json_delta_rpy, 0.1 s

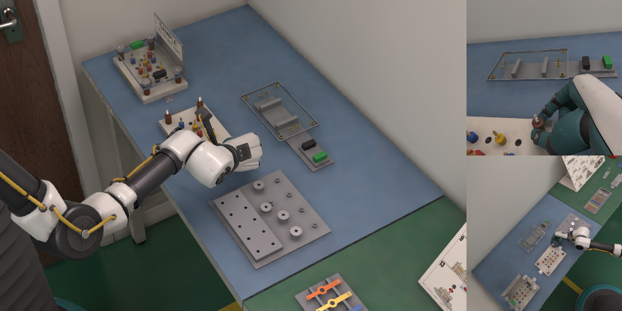R 541 -380 37, 44 55 -71, 79 -62 0, 3, tips 16 33 124, 16 58 126, 6 45 63, -10 42 56, -22 42 51. Base. Camera -352 -929 1145, 58 36 -74, 52 -85 -1

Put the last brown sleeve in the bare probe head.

{"arm": {"grip": 0.00, "thumb": {"thumb_x": -1.0, "thumb_y": -6.0, "thumb_z": 1.0}, "index": {"index_x": -2.0, "index_y": 7.0, "index_z": 2.0}}}
